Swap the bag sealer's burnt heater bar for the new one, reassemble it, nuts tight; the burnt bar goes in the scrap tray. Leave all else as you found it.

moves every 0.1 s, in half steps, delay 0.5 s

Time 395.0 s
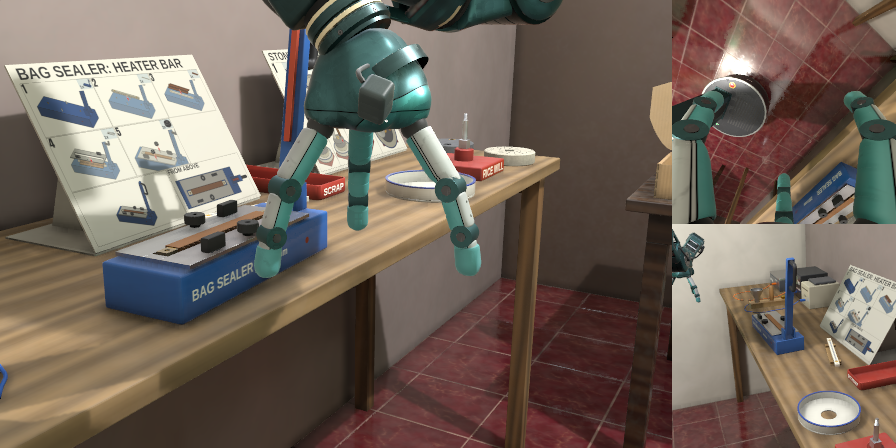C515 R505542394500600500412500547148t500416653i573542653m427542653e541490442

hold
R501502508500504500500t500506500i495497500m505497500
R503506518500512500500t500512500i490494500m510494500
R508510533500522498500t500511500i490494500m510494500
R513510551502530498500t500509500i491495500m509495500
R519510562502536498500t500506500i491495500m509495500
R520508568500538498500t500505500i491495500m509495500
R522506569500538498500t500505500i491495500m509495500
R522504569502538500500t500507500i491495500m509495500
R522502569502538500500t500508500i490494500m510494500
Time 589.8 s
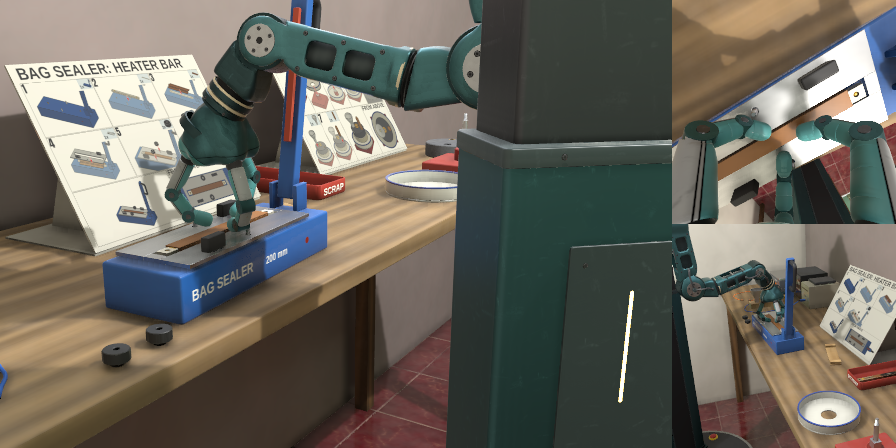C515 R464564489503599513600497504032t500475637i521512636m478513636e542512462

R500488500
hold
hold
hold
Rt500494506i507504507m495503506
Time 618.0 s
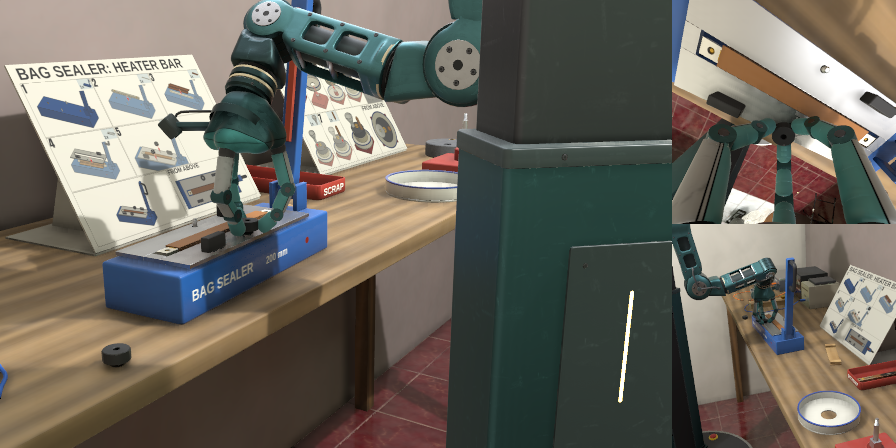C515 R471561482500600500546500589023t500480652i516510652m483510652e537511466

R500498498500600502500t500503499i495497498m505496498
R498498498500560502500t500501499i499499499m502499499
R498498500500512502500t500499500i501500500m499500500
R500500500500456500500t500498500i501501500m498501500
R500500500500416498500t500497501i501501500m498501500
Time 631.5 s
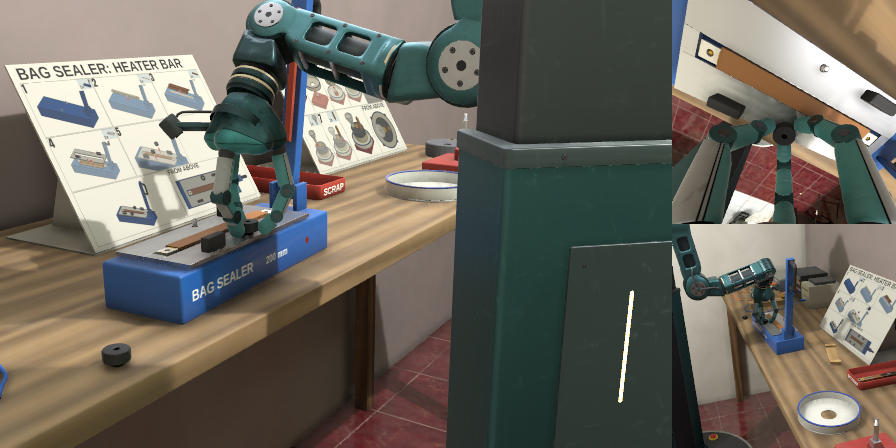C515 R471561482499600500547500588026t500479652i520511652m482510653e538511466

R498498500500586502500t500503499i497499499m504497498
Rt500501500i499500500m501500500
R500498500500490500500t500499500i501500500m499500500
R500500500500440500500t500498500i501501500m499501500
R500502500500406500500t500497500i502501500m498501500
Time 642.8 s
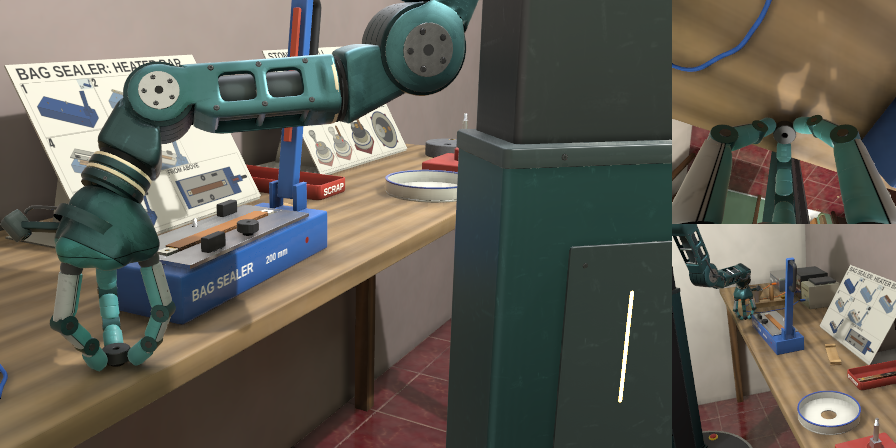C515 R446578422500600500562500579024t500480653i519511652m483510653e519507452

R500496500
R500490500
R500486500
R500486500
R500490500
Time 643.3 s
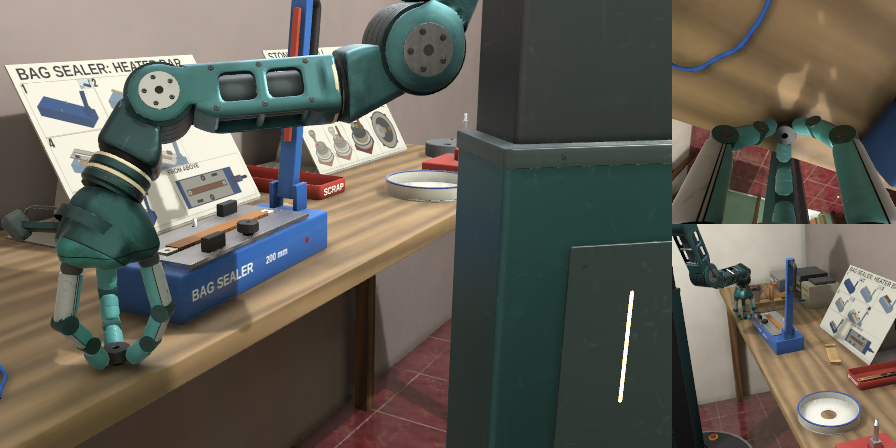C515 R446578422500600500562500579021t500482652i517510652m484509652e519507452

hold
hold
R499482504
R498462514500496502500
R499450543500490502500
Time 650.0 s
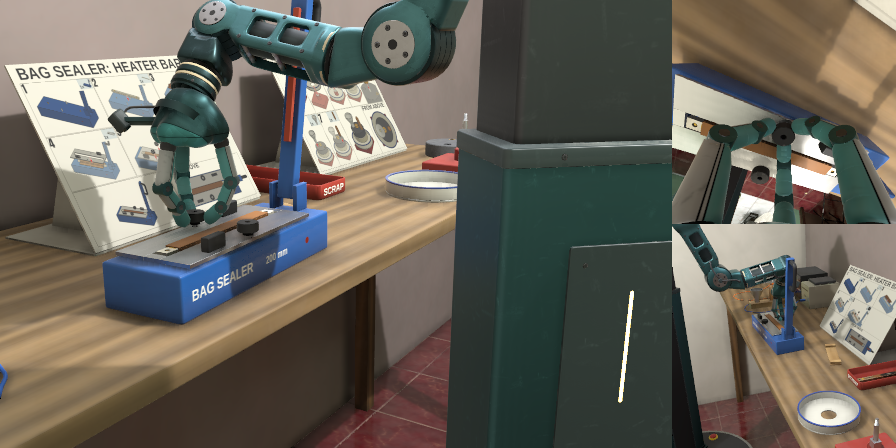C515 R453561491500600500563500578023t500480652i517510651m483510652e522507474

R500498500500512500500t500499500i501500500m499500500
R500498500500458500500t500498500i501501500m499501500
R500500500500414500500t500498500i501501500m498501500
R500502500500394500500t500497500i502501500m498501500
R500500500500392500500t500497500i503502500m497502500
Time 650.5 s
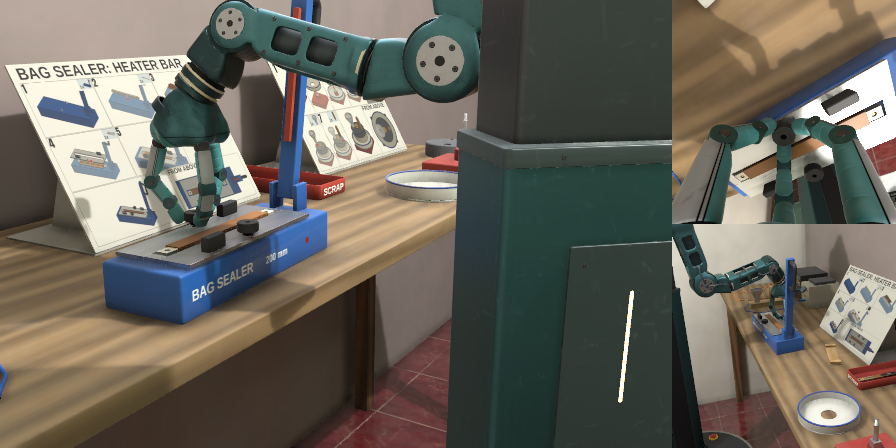C515 R453561492500600500600500493023t500480652i517510651m483510652e531510466

R500500500500392500500t500497500i502501500
R500500502500392498500t500503500i499499501m502499500
R500500502498392498500i497498501m504498500
R498498500498398498500t500504500
R498500500498438498500m502499500
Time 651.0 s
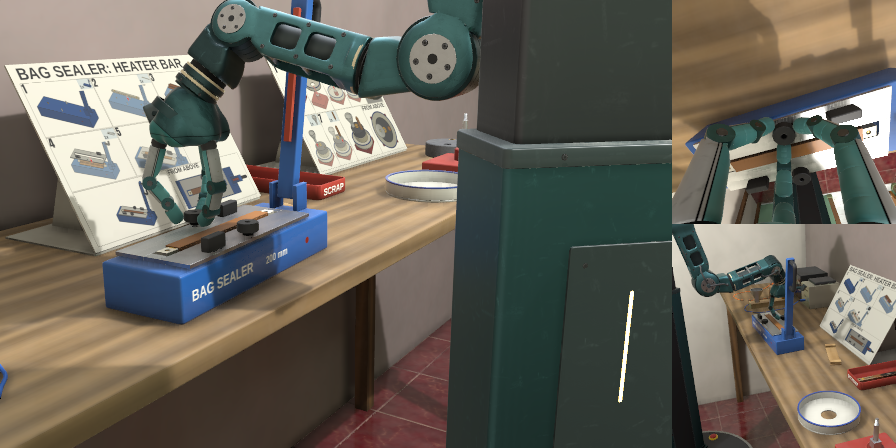C515 R453561491500600501594500534028t500478652i519511652m481511652e529510469

R500500500500488500500t500503499i496498498m504498498
R502500500500544500500t500505498i494496497m507496497
R502500500500586500500t500503499i497498498m504498498
R502500500500606500500m504497498
R502500500500610500500t500503498i496498498m505497497
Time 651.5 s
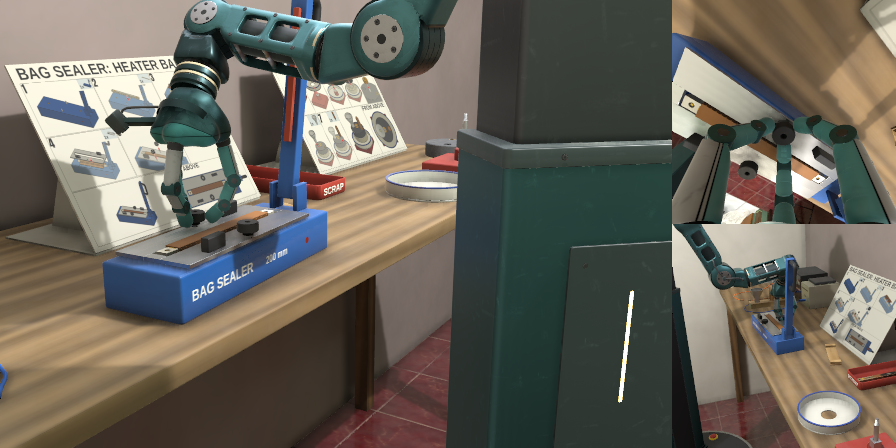C515 R453561491499600500525500597026t500479652i518511653m482511652e516504477

R500500500500610500500t500505498i495497498
R500500500502608500500i494497497m506496497
R500498498502608502500t500505498
R500498498502602502500t500504498i496497498m505497498
R500498498500562502500t500501499i499499499m502499499
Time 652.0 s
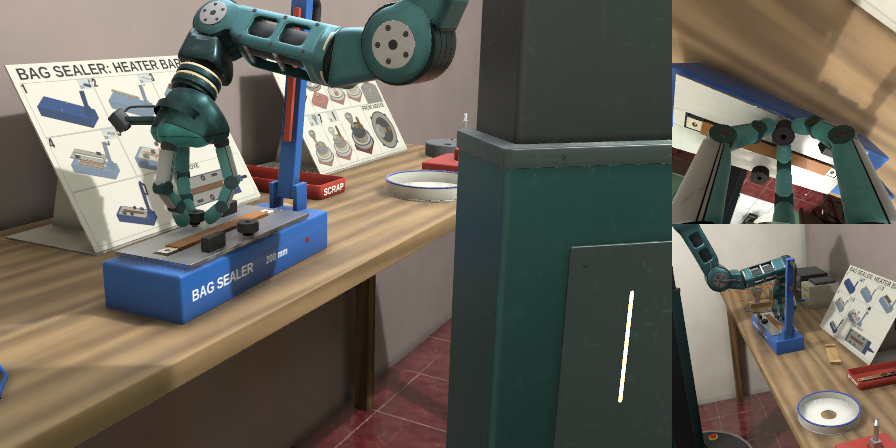C515 R453561492500600500554500584023t500480652i517510652m482510652e522507474

R500498500500514502500t500499500i501500500m499500500
R500498500502458500500t500498500m499501500
R500500500502416500500t500498500i501501500m498501500
R500500500500394500500t500497500i502501500m497502500
R498500502500390500500i503501500
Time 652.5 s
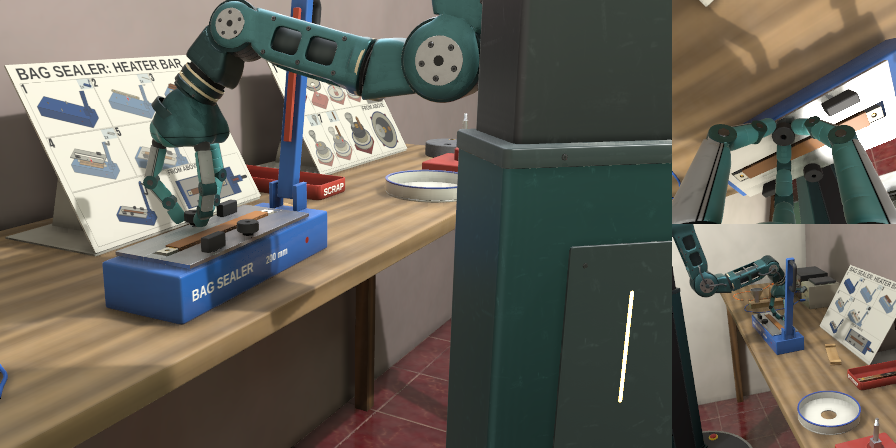C515 R453561492501600500600499493023t500480652i517510652m483510652e531510466

R498500502500392500500
R498500500498392500500t500502501i499499501m501499501
R500500500498392500500t500504501i497498501m503498501
R500498500500398498500
R500498500500438498500t500505500i496498500m505497500
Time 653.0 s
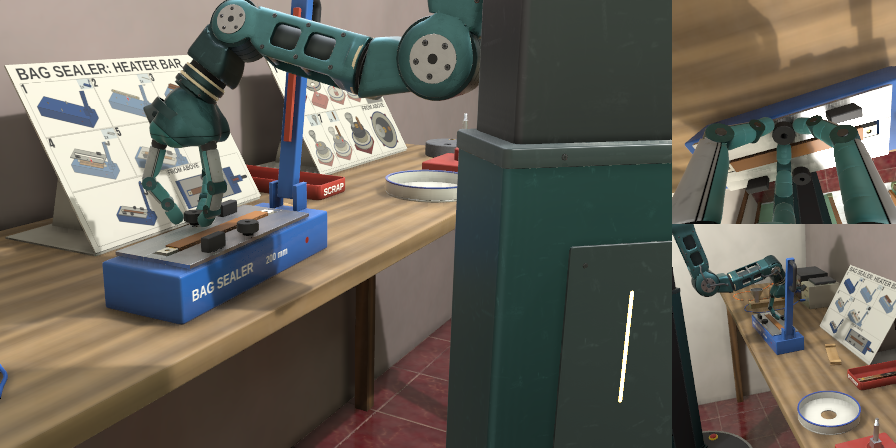C515 R453561491500600501594499534028t500477652i519511652m480511652e529510469

R500500500500488498500t500503498i496497498m504498498
R500502502500544500500t500506497i492496496m508496496
R500500502500586500500t500504498i494497497m506497497
R502500500500606500500
R502500500500608500500t500505498m506496497
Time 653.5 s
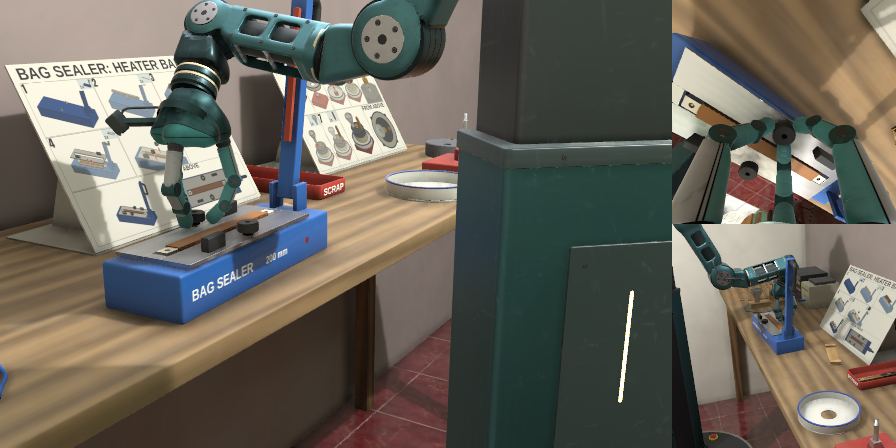C515 R453561491499600500525500597026t500479653i518511653m481511653e516504477

R502500500500608502500i494496497m507496497
R502500500500610502500t500506497i493496496m508495496
R502500500502610502500
R500498498502600502500t500504498i495497497m506497497
R500498498502562502500t500501500i498499500m502499500
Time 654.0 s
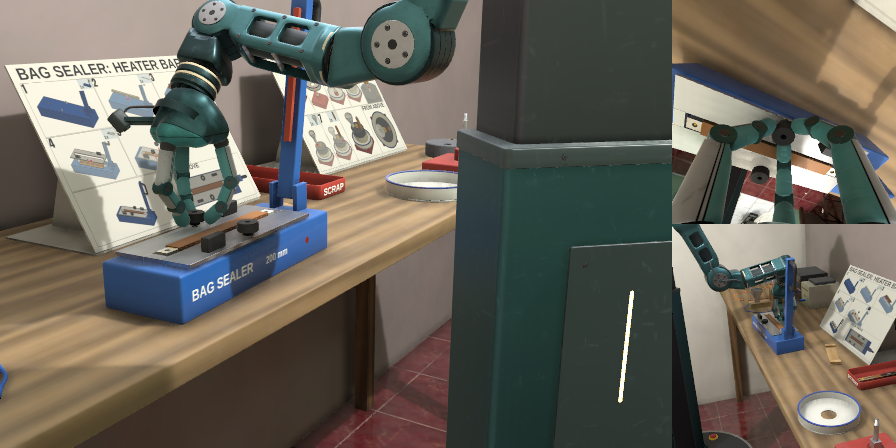C515 R453561492500600500554500584023t500480652i516509652m482510652e522507474

R500498500500514502500t500499500i500500501m499500500
R500500500500456500500t500499500i501500500m499501500
R500500500502414498500t500498500i501501500m498501500
R500500500502396500500t500497500i502501499m497501500
R498500502500392500500t500496500i503502500m496502500
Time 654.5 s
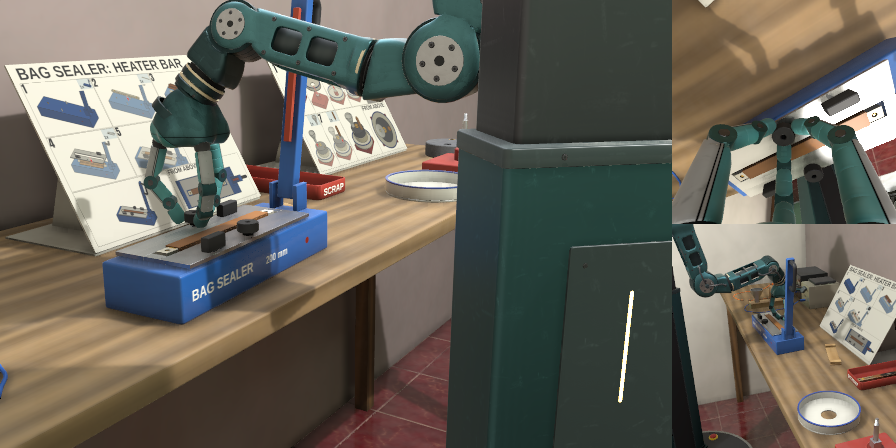C515 R453561492500600500600500501023t500480652i516509652m483510652e531510466

R498500502498390500500
R498498502498390500500t500503500i498499500m503498500
R500498502500392500500i496498500
R500500500500400500500t500505500i496497500
R500500498500436498500i499499500
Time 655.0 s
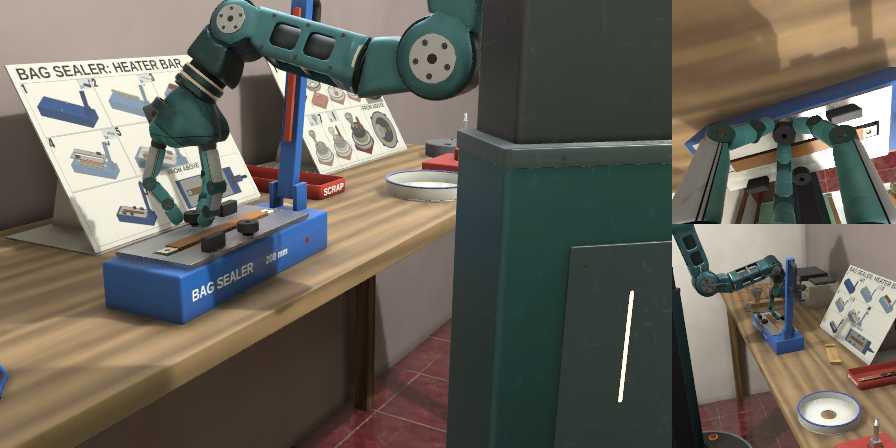C515 R453561491500600501594499534028t500477652i519511653m480511653e529510469

R500500500500474498500t500503499i496497498m505497498
R500500500t500506497i491495495m509495495
Rm509495496
R500498500500502500500
R500498500500504500500m507496497
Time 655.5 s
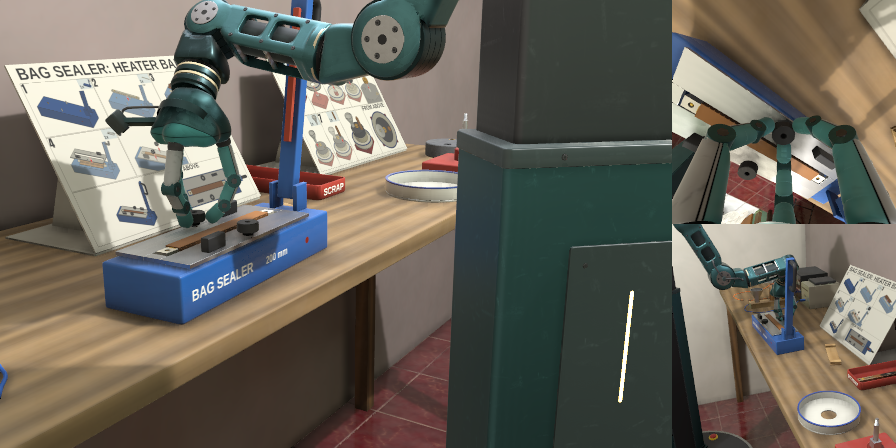C515 R453561492499600500525500597025t500479652i518510653m482511653e516504477

R500498500500514500500i492496497
R500498500500548500500
R500500500500584500500
R500500500500604500500
R502498500500608502500
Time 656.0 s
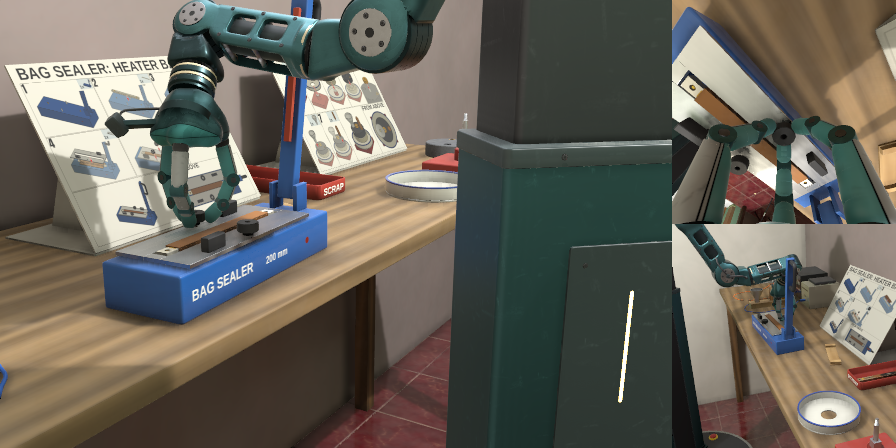C515 R453561491500600500514500599023t500480652i517510652m483510652e514503478

R502498500500608502500
R500500500500608500500
R500500500502608500500
R500498498502602502500t500504499i495497498m506497498
R500498498500562502500t500501499i498499499m502499499
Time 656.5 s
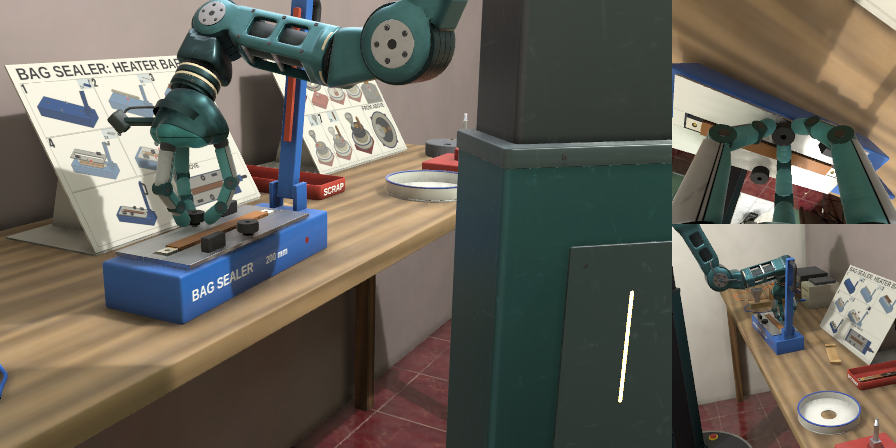C515 R453561492501600500562500578022t500480652i516509652m483510652e521507474

R498498498500512502500t500499500i501500500m499500500
R500500500500456500500t500498500i501500500m499501500
R502502500500416498500t500497500i501501499m498501499
R500502500500396500500t500497500i501501499m498501500
R498500500500392500500t500497500i503502500m497502500
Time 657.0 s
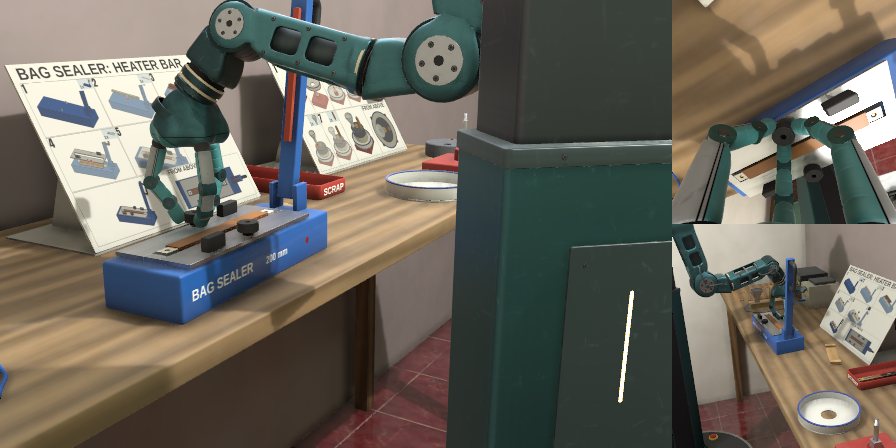C515 R453561492501600500600499493023t500480652i516509652m483510652e531510466

R498498502500390500500
R500498502498390500500t500501501i498499501m502499501
R500500500498392498500t500503500i496498500m504498500
R500500500500400498500t500504500
R500500500500438500500t500505500i497498500m504498500
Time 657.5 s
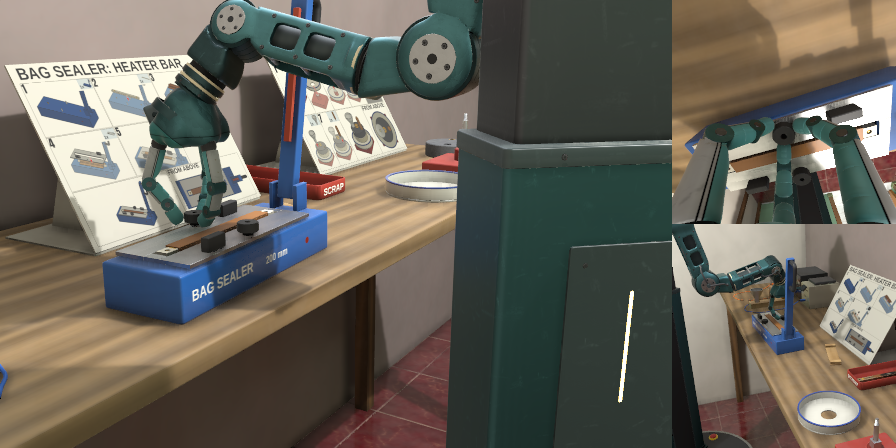C515 R453561491500600501594500533028t500477652i518511652m480511652e529510469

R500500500500488500500
R500500500500544498500t500501499i496498498m505497498
R502500500500586498500t500502498i494497496m507496496
R502500500500604500500i494497497
R500500500500608502500t500504498
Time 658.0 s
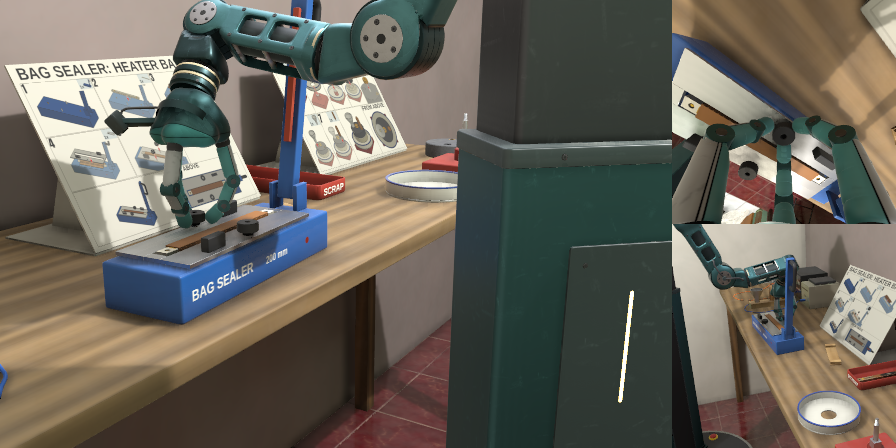C515 R453561491499600501525500597026t500478652i518510653m482511653e516504477

R500500498500610502500i494496497
R500498498500610502500t500505498i493496497m507496496
R500498498502608502500
R500498500502600502500t500503499i495497498m505497498
R498498500500562502500t500501499i498499499m502499499
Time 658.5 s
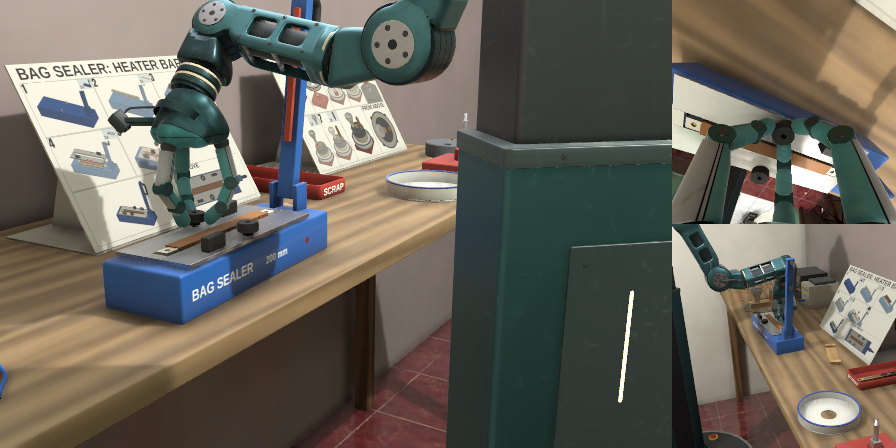C515 R453561492501600500562499578022t500479652i516509652m483510652e522507474

R498498500500514502500t500499500i501500500m499500500
R500500500502456500500t500498500i501501500m499501500
R500500500502414500500t500497500i501501500m498501500
R500500500500396500500t500497500i502501500m498501500
R498500500498392500500t500497500i503502500m497502500
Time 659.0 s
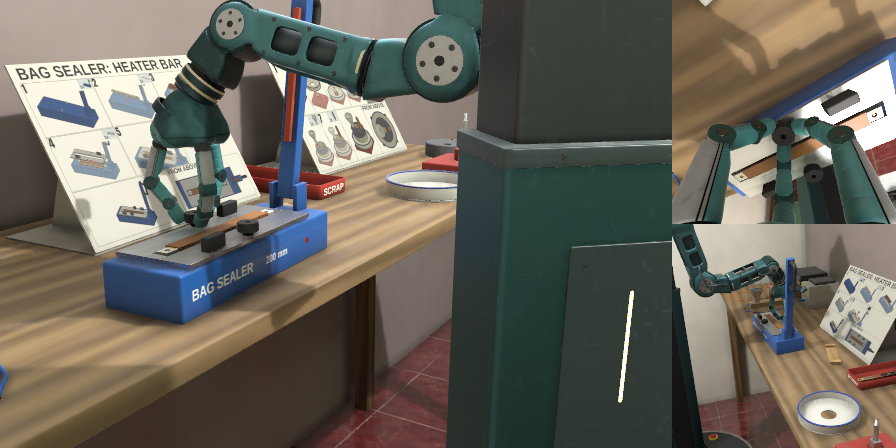C515 R453561492501600500600499493022t500480652i516509652m483510652e531510466

R498500500500390500500t500499500i504502500m497502500
R498500502500392500500t500501501i498499500m502499500
R500498502500392500500t500503501i496498500m504498500
R500498502500400498500t500503501
R500500500498438498500t500505500i497498500m504498500
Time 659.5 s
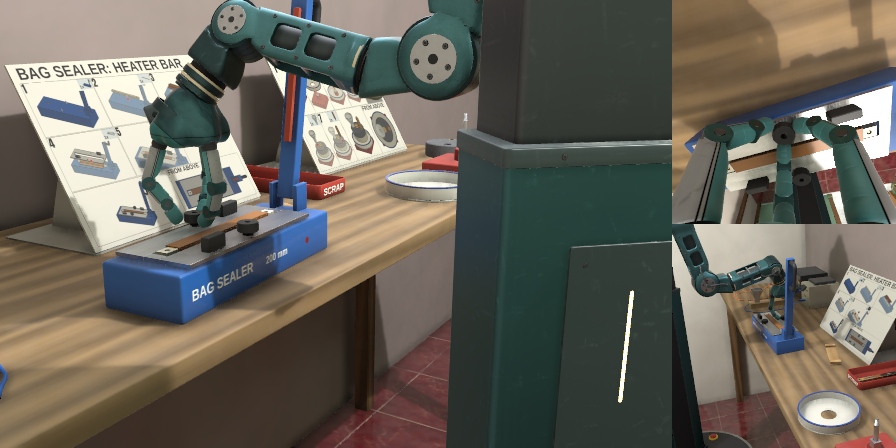C515 R453561491500600501594500533028t500477651i518511652m481511652e529510469

R500500500498488498500t500501499i498499499m502499499
R500500500500544500500t500504498i494497497m506497497
R500500500502586500500t500503498
R502500500500606500500t500504499i495497498
R502500498500608500500t500505498i495497498m506496497
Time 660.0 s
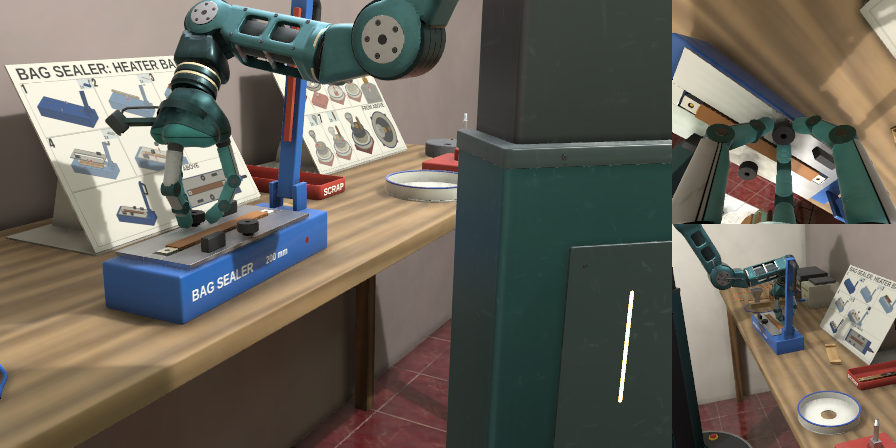C515 R453561492499600501525500597026t500478653i518510653m482510652e516504477

R500500498500608500500i494496497m507496497
R500500498500608502500t500506498i493496497m508495497
R500500498502610502500t500505498
R500498498502600502500t500504499i495497498m506496498
R498498498502562502500t500501499i498499499m502499499
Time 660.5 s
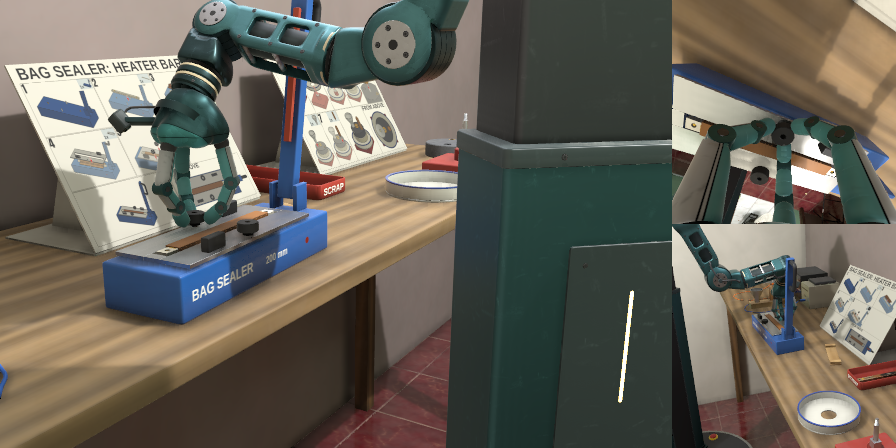C515 R453561492500600500563500578023t500479652i516509652m483510652e522507474

R498500500502512502500t500499500i501500500m499500500
R500500500500458500500m498501500
R500500502500414498500t500498500i501501499
R500500502500394500500t500497500m497501500
R498500500500392502500t500496500i503502500m497502500
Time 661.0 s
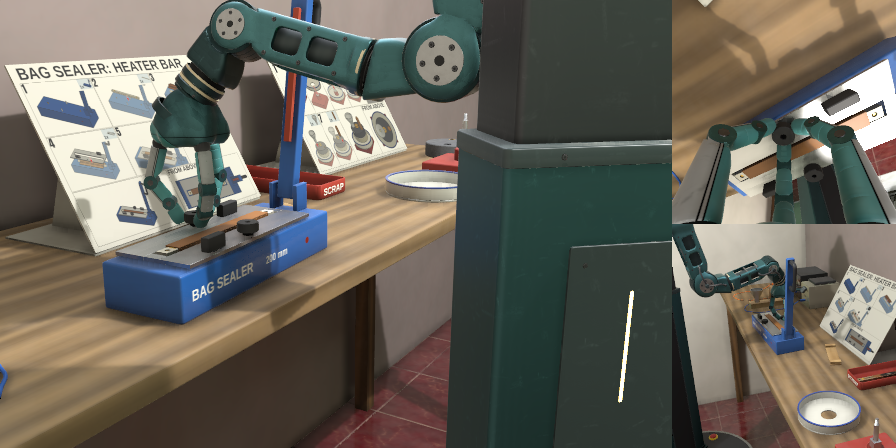C515 R453561491500600500600500493022t500480652i516509652m483510652e531510466

R498500500500392500500t500498500i503502500
R498500500500390500500t500502501i499500501m503498500
R500500502500390500500t500504501i497498501
R500500502500398498500t500504500m504498500
R500498500500438498500t500501500i499499500m501499500
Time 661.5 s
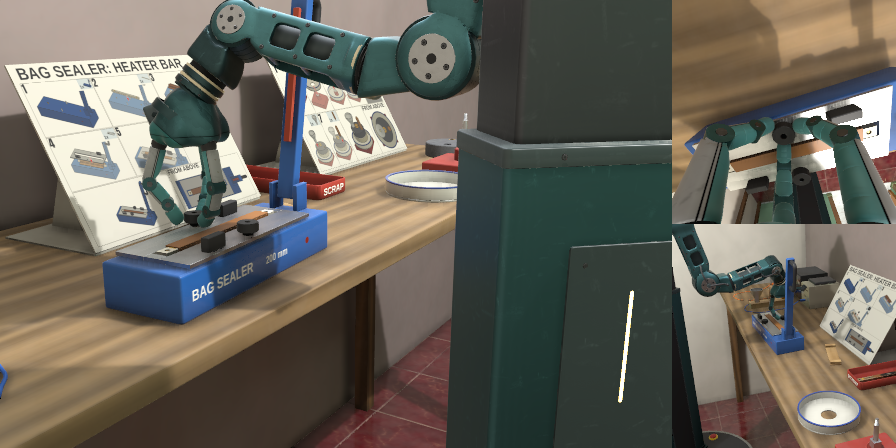C515 R453561491500600500594500534027t500477652i518511652m481511652e529510469

R498498500500488498500t500504498i495497497m505497497
R500500500500544500500t500506497i493496496m508496496
R500500500500586500500t500503499i497498498m505497498
R502500500500606500500t500503499i497498499m505497498
R502500500500608500500i496498498m506496497
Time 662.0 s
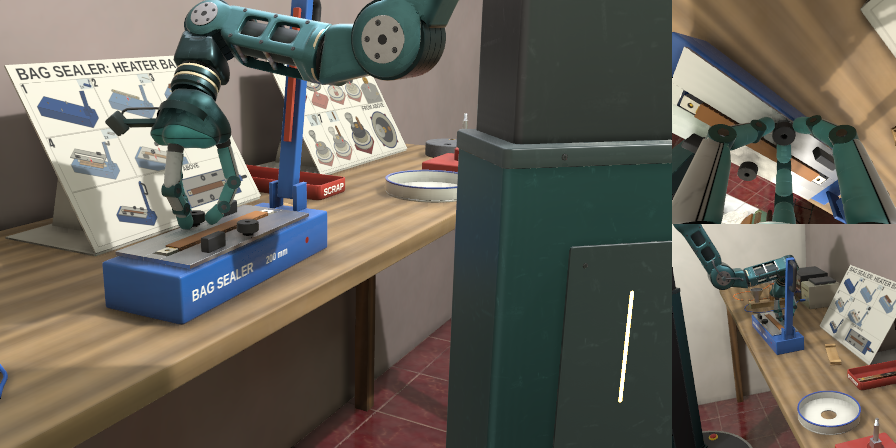C515 R453561491499600501525500597026t500478653i518511653m482510653e516504477

R500500500500610502500t500505498i495497498m507496497
R500500500500610502500i494496497m507496497
R500498500502608502500t500506497m508495496
R500498500502600502500t500504498i495497498m506496497
R500498498500562502500t500501499i499499499m502499499
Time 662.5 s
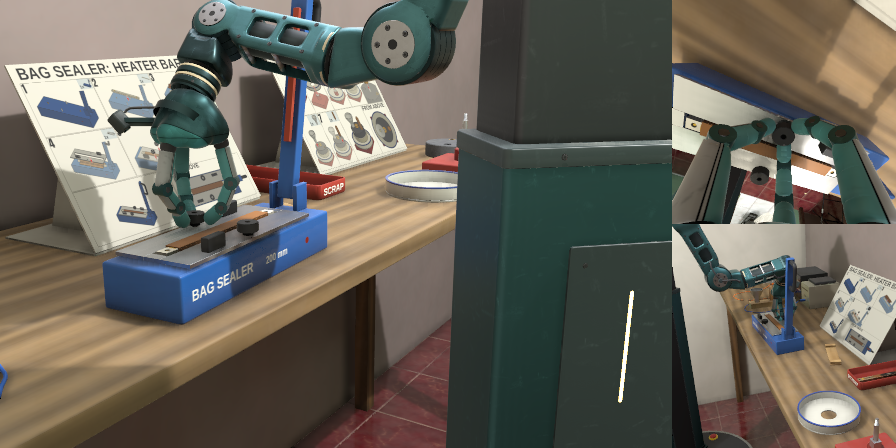C515 R453561492500600500562499578023t500480652i517510652m483510652e522507474

R498498498500512502500t500499500i501500500m499500500
R500500500500456500500t500498500i501501500m499501500
R502500502500414498500i501501500m498501500
R500500500500396498500t500497500i502501500m498501500
R498500500500392500500t500496500i503502500m497502500
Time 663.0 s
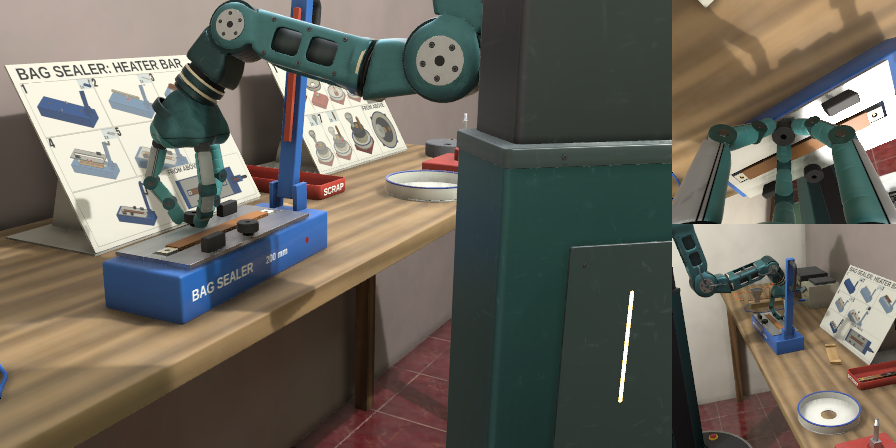C515 R453561492500600500600500493022t500480652i516509652m483510652e532510466

R498500500500390500500t500497500m497502500
R500500502498390500500t500502500i498499500m502499500
R500500502498392500500m504498500
R500500500500400498500
R500498498500436498500t500503501i497498501m504498500
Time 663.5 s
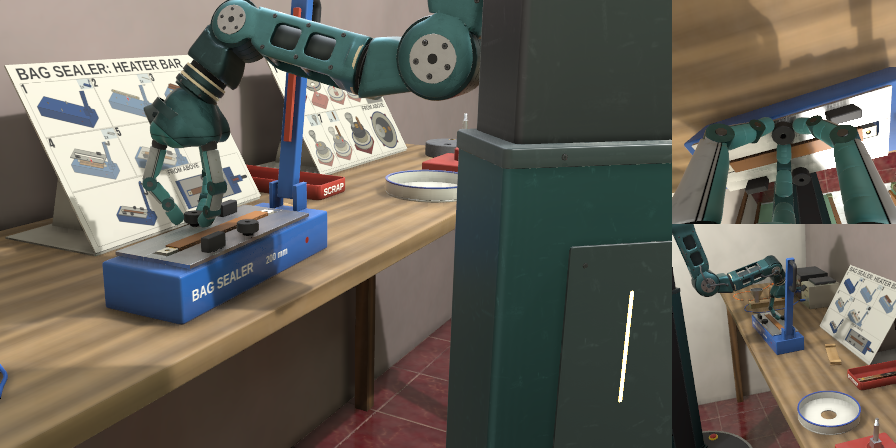C515 R453561491500600501594499533028t500477652i519511652m481511652e529510469

Rt500503501
R500500500t500504500m501500500
R500500500500500500500t500502499i496498498m505497498
Rt500504497i492495495m509495495
Ri493496496m508495496
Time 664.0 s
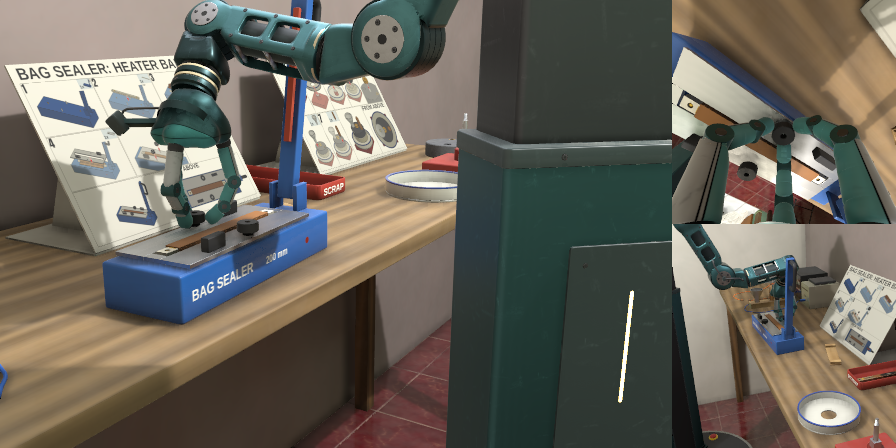C515 R453561492499600501525500597026t500478652i518511652m482511652e516504477

Rt500502498i495497497m506497497
R500500500500504500500t500502499
R500500500500512500500
R500500500500548500500
R500500500500586500500
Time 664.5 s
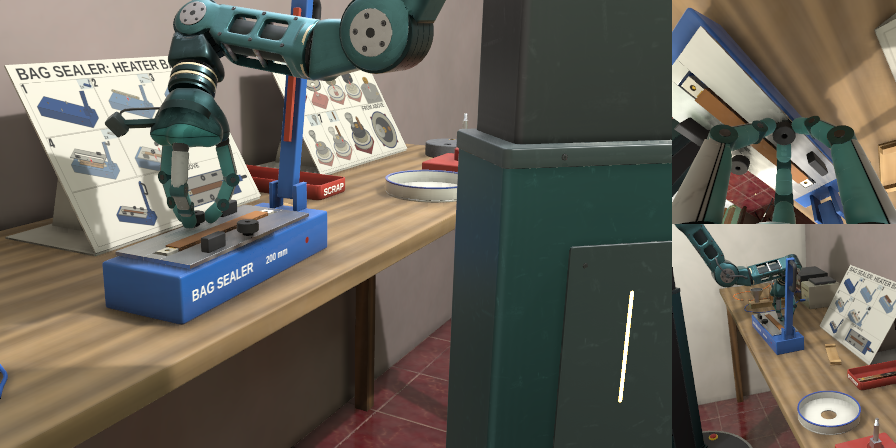C515 R453561491499600500514500599023t500480652i517510653m483510653e514503478

R500500500500606500500
R500500500500608502500t500503499i495497498m506496497
R500498500500608502500t500504499i494496498m507496497
R500500500500608500500t500505498i493496497m508495496
R500500500500608500500
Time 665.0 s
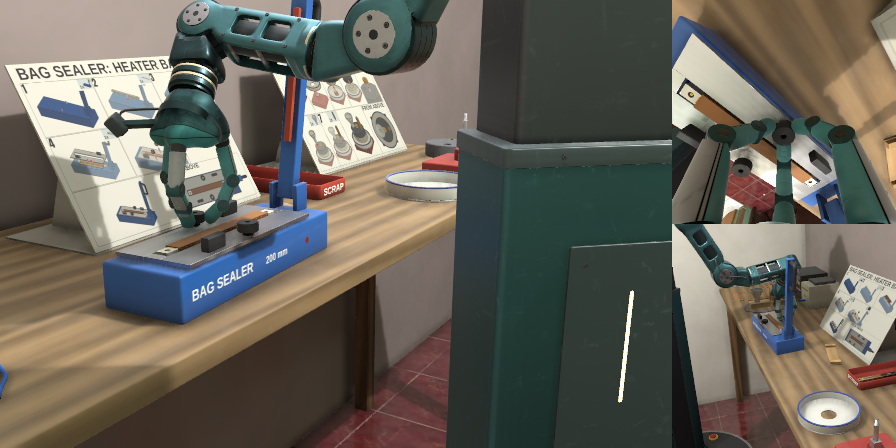C515 R453561491500600500529500596023t500480652i517510652m483510652e516504477

R500498500502600502500t500503499i495497498m506496498
R500498500502562502500t500501500i498499499m502499499
R500498500500514502500t500499500i501500500m499500500
R500500500500458500500t500498500i501501500m499501500
R500502500500414498500t500497500i501501500m499501500
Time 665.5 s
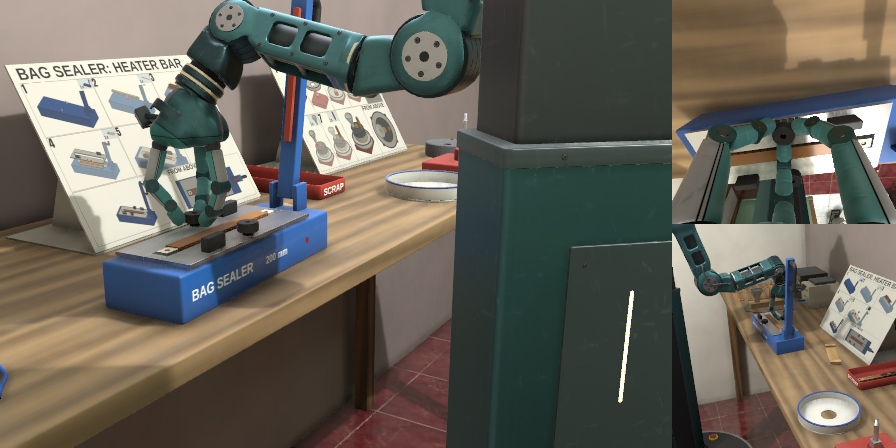C515 R453561491501600500595499530022t500480652i517510652m483510652e529510469

R500502500500394500500t500497500i502501500m498501500
R498500500500392500500t500497500i503502500m497502500
R500498500500392500500i504502500m497502500
R500498500498390500500t500502501i497498500m503498500
R500500500498390498500t500504501
